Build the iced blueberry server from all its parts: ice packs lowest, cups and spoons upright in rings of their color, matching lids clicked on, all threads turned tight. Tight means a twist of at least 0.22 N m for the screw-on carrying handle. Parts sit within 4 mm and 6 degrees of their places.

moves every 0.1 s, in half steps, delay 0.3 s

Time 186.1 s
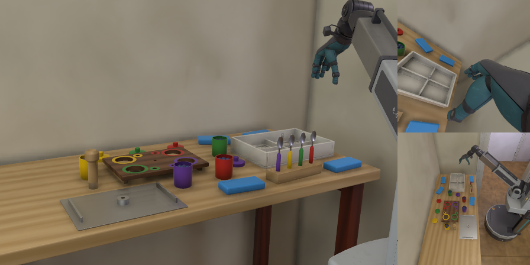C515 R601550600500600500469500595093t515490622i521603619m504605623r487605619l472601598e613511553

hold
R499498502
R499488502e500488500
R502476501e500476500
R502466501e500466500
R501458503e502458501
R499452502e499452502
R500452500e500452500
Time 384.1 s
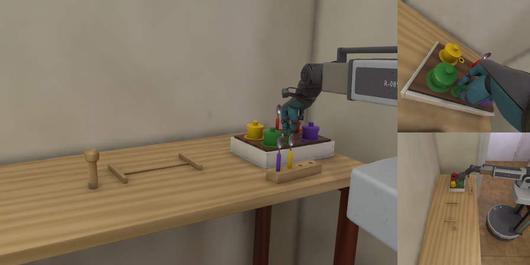C515 R574594592500600500475500597003t515538621i523555621m506557623r492528564l483531556e591541542

Ri500501500r499500500
Ri500502500m500501500r500501500
R501502503t500499500i500502500m500501500r500501500
R501502503t500497500i500504500m500503500
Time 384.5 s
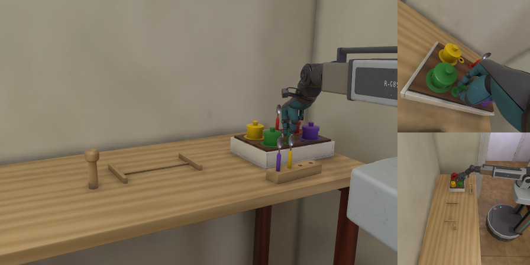C515 R574594592500600500475500597006t515536622i524557622m506558623r492528564l483531556e591541541

Rt500491500i500509501m500510500r500500503l500500503
Rt500491500i500511501m500510500l500500508
Ri500509501m500507500r499501509l500500507
Rt500497500m500502500l500501509
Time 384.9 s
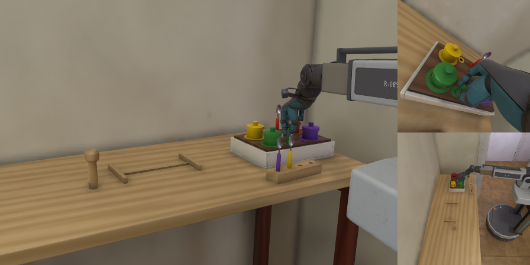C515 R574594592500600500475500597012t515533622i524561622m506561623r492529565l483531557e591541542

R502488501t500498500i500503500m500501500
R502466501t500495500i500506500m500505500r500501503l500501505
R500448500i500505500r500501503l500501505
R500442500i500503500l500501502
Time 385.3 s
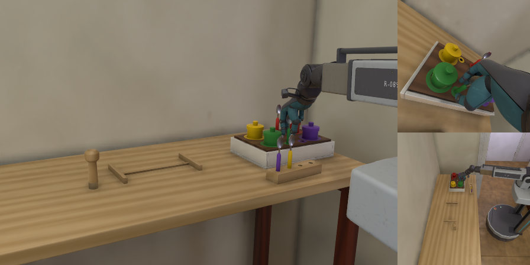C515 R574593592500600500475500597027t515527622i524570623m506568623r492530574l482531566e591541542

R502442501i500499500r500501502l500501502
R501442503l500501502
R499448495500496500500t500504500m500496500
R498458480500486500500i500497500
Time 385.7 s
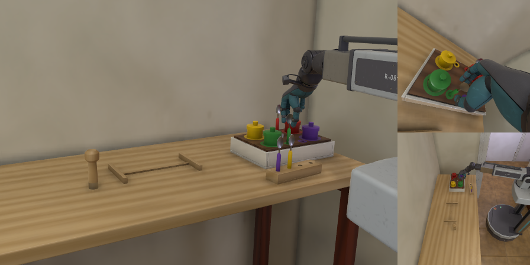C515 R574581592500600500475500597036t515522622i524574623m506573623r492531577l482532569e591530541

R497474466500476500500
R494492455500470500500i500497500
R492504451500468500500t500501500i500501500m500498500
R493508449498466499500t501506499i500499500m500496499r500499497l501500498
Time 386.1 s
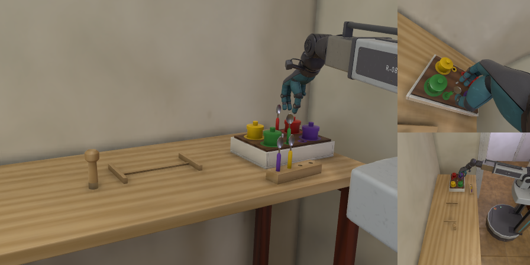C515 R573572587500600501466499594029t515526622i524571623m506570623r492531578l482532570e592523538

R493510449497466501500t500500501m500500499r500500499l500500501
R493510449499466502500t500502500i500499500m500500499l500500501
R493510449500466500500t500497500i500499500m500502500
R493510449498466499500t500498500m500501501
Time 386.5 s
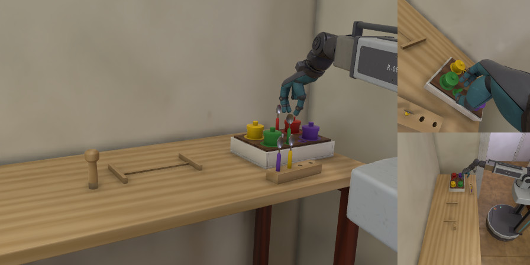C515 R571573576500600500443500582024t515529621i524570623m506567622r492531577l482532569e596524531

R493512449497466501500
R493514449499466502500
R493518452500466500500
R493520452498468499500
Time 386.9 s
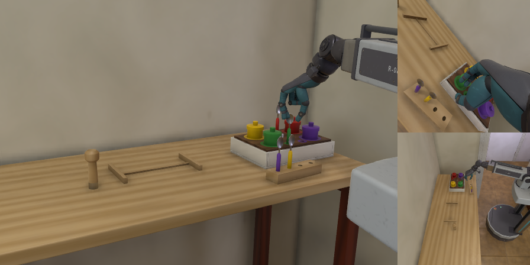C515 R570575564500600500424500565027t515527622i524569623m506569623r492531578l482532571e599526524

R495518465497474501500
R498510483
hold
hold
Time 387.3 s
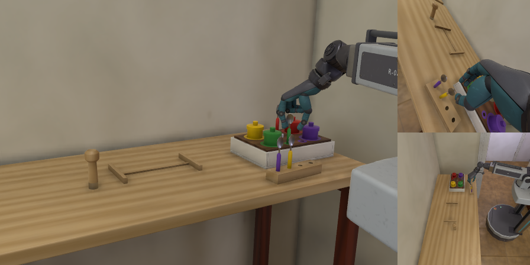C515 R568579553500600501410500544028t515526622i524569623m506569623r492531578l482532571e600529520

hold
R501500503500500500500
hold
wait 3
R500528504
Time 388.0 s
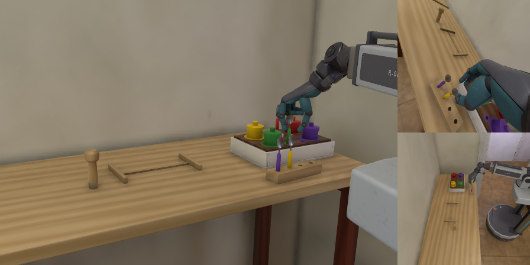C515 R568580553500600500410500544028t515526622i524569623m506569623r492531578l482532571e600529520

R501556505t500502500m500498500
R501572505t500505500i500497500m500495500
R502574504m500495500
R501564503t500504500m500495500
R501548503t500504500i500497500m500495500
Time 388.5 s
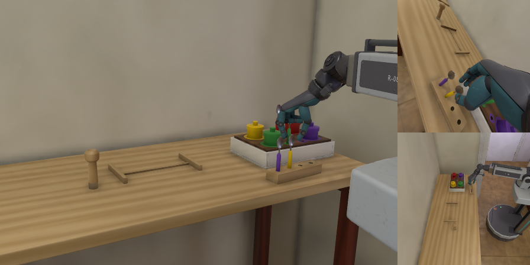C515 R568590554500600500410500544025t515528622i524569623m506567623r492531578l482532571e600537521

R502526501t500504500i500497500m500495500
Rt500504500i500497500m500495500
Rt500504500i500497500m500495500
R499500502t500504500i500497500m500495500
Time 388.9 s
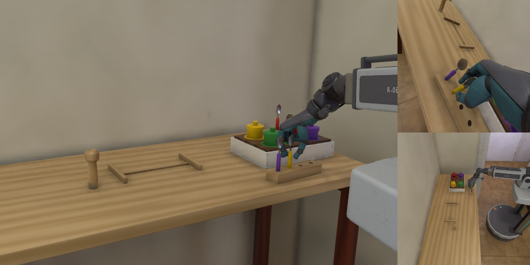C515 R568601554500600500410500544014t515533622i524565623m506561623r492531578l482532571e600546521

Rt500504500i500497500m500494500
Rt499499500i500496500m500499500
Ri500496499
Ri500495499m500501499
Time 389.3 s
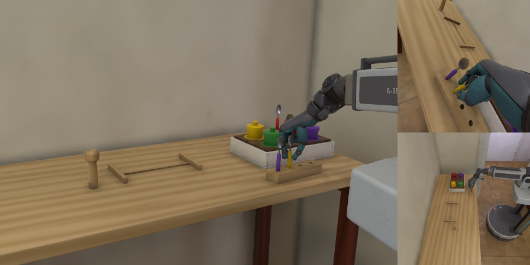C515 R568601554500600500410500544006t516537622i524561623m506555624r492531578l482532571e600546521

hold
Ri500499500
Rt501505498i500501500m500498499l501500500
Rt501510497i499499500m500495499r500499497l501500498
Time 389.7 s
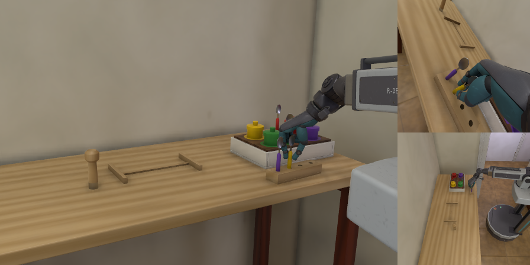C515 R568601554500600500410500544007t514534622i524557622m506556623r492531578l482532571e600546521

Rt501508498m500496499r500499496l502499496
Ri499497499r500499496
Rt501507498i499496499m499497498r500499496l502499496
Rt501508497i499495499m499496498r500499496l502499496
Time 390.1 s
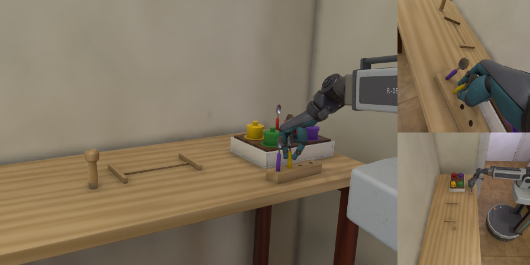C515 R568601554500600500410500544004t515537622i523558622m507554623r492531575l482531568e600546521

R502498501r500499496
R502484501t501509497i499493498r500499496l501499496
R501470503r500499496
R501462503
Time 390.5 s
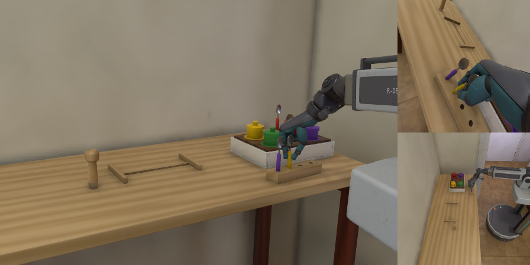C515 R568600554500600500410500544002t515538622i523558622m506552622r492530572l484530563e600546521

R501458503t500508497r500499496l500500498
R500444507
R497432517r500499496
R494436545r500500496l501501499
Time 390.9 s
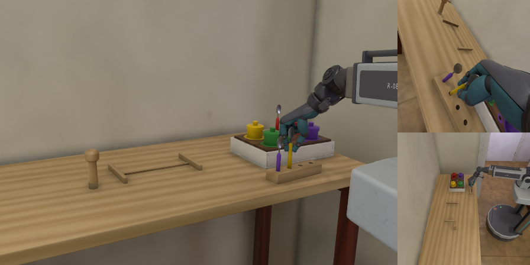C515 R568593554500600500410500544002t515538622i524558622m506552622r492529569l483529560e600540521

R489448575500502500500t501510496i499493498m500497499l501501499
R486456591500504500500t502511496i498492498
R487462594t502512496l500501499
R488468595500502500500i498491497m500496498r499501498
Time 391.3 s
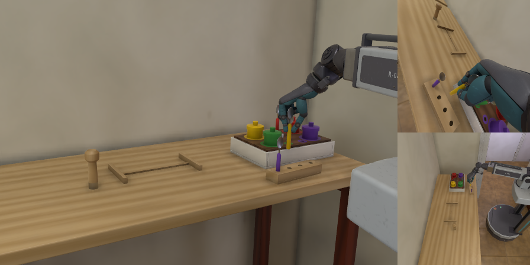C515 R567579563500600500411500545001t514538621i524558622m506552622r493528566l483530558e598529530

R487474594500504500500
R485484598t502512495
R486494599502502501500
R486506599502504501500
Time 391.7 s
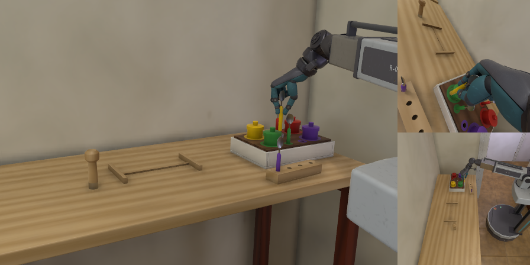C515 R563572584500600499412500547001t514538622i524557622m506551622r492529564l483531557e595522550

R486516599
R486526596502504501500
R488532588
R490542564
